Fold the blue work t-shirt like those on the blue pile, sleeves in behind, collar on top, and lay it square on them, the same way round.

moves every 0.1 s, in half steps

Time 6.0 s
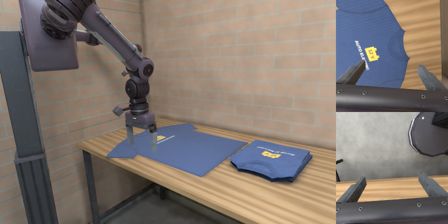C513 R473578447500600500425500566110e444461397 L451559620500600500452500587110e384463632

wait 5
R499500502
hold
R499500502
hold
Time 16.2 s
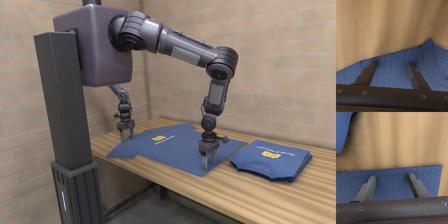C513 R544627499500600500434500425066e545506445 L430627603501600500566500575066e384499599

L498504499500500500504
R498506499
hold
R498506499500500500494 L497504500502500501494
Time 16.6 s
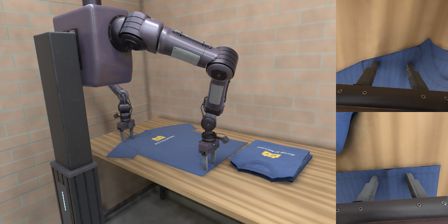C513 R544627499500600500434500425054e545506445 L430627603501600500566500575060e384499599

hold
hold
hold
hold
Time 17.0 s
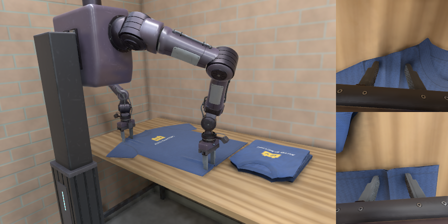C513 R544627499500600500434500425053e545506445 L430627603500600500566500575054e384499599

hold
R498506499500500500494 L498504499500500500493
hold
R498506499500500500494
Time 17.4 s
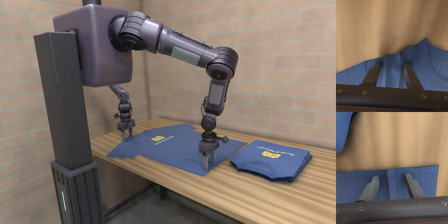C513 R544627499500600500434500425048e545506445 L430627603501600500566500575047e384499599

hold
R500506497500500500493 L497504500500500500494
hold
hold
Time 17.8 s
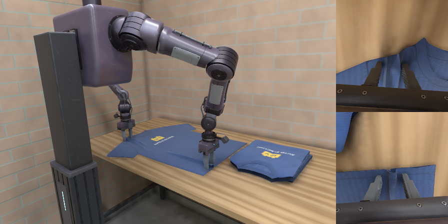C513 R544627499500600500434500425041e545506445 L430627603501600500566500575041e384499599

R500506497500500500494 L497504500500498500494
hold
hold
R498506496500500500493 L498504499502500501493
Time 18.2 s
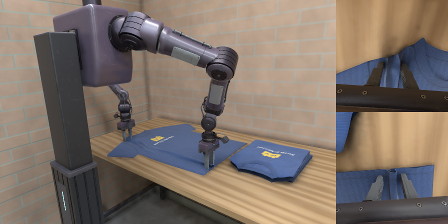C513 R544627500500600500434500425030e545506445 L430627603501600500566499575030e384499599

hold
L497504497500500500500
hold
hold
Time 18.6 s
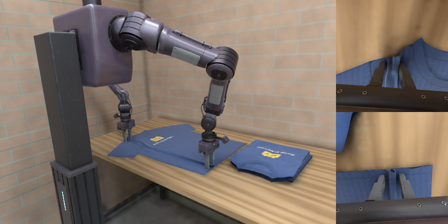C513 R544627499500600500434500425029e545506445 L430627603501600500566499575029e384499599

R500506497500500500494 L498504499500500500494
hold
R500506497500500500493 L497504500500500500494
hold
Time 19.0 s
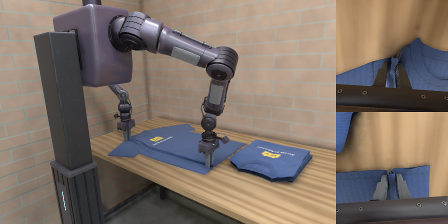C513 R544627499500600500434500425018e545506445 L430627603501600500566499575018e383499599

hold
R500506497500500500493 L496504499502500501493
hold
L497504497499500502500
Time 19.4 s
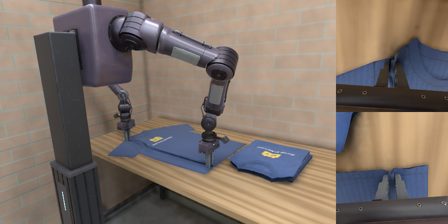C513 R544627499500600500434500425012e545506445 L430627603501600500566499575012e383499599

R498506496500500500495 L497504497499500502496
hold
hold
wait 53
R504492501500500497500 L500490503
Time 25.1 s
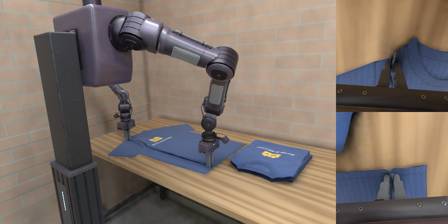C513 R544627499500600501434500425007e545506445 L430627603501600500566500575008e384499599

R509478505 L503476508503500500500
R511468509501500498495 L506468511504500498500
R511464509501500498500 L506464511503500497500
R511462512503502497500 L508460512503500497500
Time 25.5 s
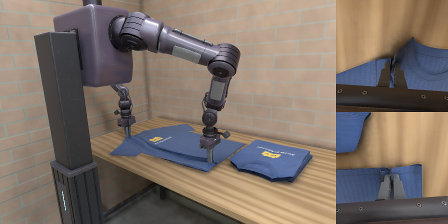C513 R546621501502600501434502425005e546503443 L432621605502600502566497575008e381495600

R512460513503502497500 L509460514
R512460513503500497500 L511460515504500498500e496476505
R515458516504500498500 L512458516
R515456516504500498500 L514456517503500497500
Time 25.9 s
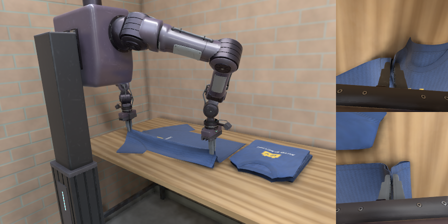C513 R549612505504600504434505425004e547499441 L434611608503600504566495575008e379490601

R518456516503500497500e506480502 L514456517503500497500
R518454519503500497500e506480505 L516456519503500497500
R519454521504500495500e506480502 L516454522503500497500
R519454521504500495500 L517454523505500497500
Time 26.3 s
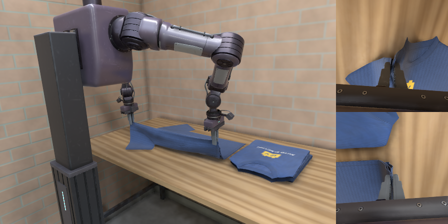C513 R553601509506600506434509426004e548495441 L438601613506600506566492575007e376486601

R521454521504500495500 L519454521505500497500
R521454521 L519454521504500495500
R520454523503500497500 L520454523504500495500
R522456524505500497500 L522456524504500498500
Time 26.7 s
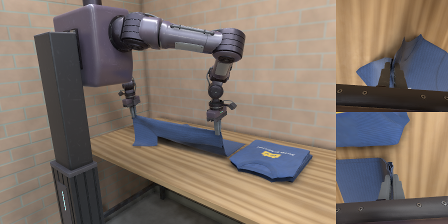C513 R558591514508599509434512426004e549492441 L442591618509599509566487574007e375482601

R522456524505500497500 L522456524504500498500
R522456524504500495500 L522456524505500497500
R522456524504500495500 L519458524504500495500
R522458524504500495500 L520458523504500495500e506482502
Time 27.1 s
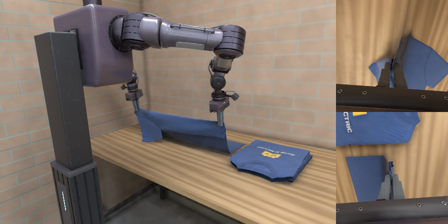C513 R563581520511599512434516426004e550489442 L448581624511599512565483574007e375479601

R522460524504500495500 L519460521e513482503
R521462521 L520460523504500498500e514484502
R521462521503500497500 L520462523505500497500
R520464523504500495500 L519464521
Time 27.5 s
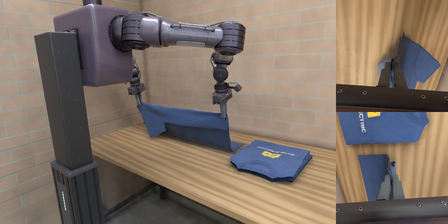C513 R568573526513598514435519427004e550486445 L452572629513598515565480573007e377475602

R519466521504500495500 L517466520503500497500
R517468520 L517468520503500497500
R517468520503500497500 L517468520503500497500
R516472519503500497500 L516472519503500497500
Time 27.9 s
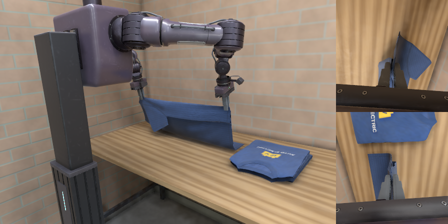C513 R572565531516597516435523427004e551484448 L456565634515597517565477573007e379473602

R514476515503500497500 L514476515504500498500
R508486507 L506484508
R502496501 L502494501
hold
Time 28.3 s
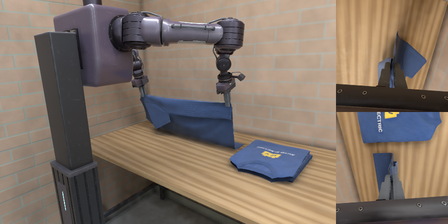C513 R574562533517597517436524427004e551483449 L458562636516597518564476573007e380472602

hold
hold
hold
R498500496 L497500497
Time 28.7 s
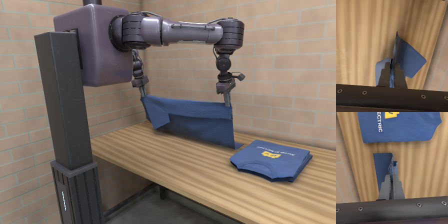C513 R574562533517597517436524427004e551483449 L459562636516597518564476573007e380472602

L495500496
R498500496
hold
hold
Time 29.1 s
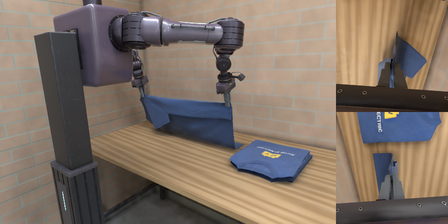C513 R574562533517597517436524427004e551483449 L458562636516597518564476573007e380472602

hold
hold
hold
hold
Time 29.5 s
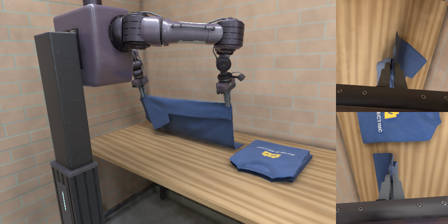C513 R574562533517597517436524427004e551483449 L458562636516597518564476573007e380472602

hold
hold
hold
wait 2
R488504487503500500500 L488506487
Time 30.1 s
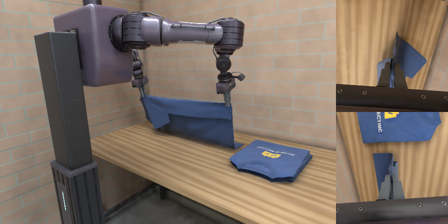C513 R574562533517597517436524427004e551483449 L458562636516597518564476573007e380472602

R477510475 L475512473501500498500
R471514467503500500500 L469514465
R469516465504500498500 L469514465503500497500
R469520465 L469518465
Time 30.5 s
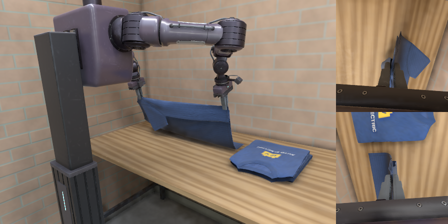C513 R569565526517597520436526428004e550484441 L453565629517597520564474572007e373474600

R469522465503500497500 L469522465503500497500
R468524464e493498462 L468524464
R465526461504500498500e490496462 L465526461503500497500e464504487
R467526461504500498500 L465528461503500497500
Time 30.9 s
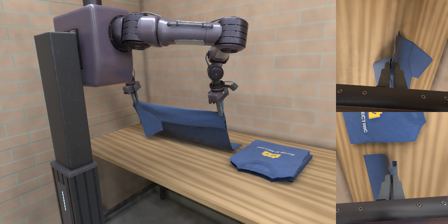C513 R562570519518596522436528428004e548484432 L446570622519596521564472572007e364476598

R466532460503500497500 L465530461503500497500
R465534461504500495500 L465534461503500497500
R466536463504500495500 L465538461504500495500
R467538461505500497500 L466538460505500497500
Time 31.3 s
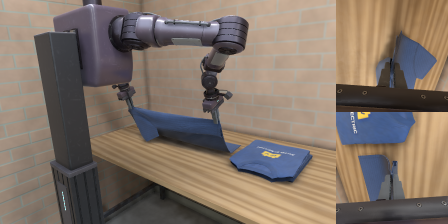C513 R554578511521595524437532429004e545485424 L438578613521595523563468571007e356479594

R466540460505500497500 L465538461505500497500
R467542461504500495500 L466542463504500495500
R468544464505500494500 L466544463505500494500
R468544464507500495500 L468546464507500495500
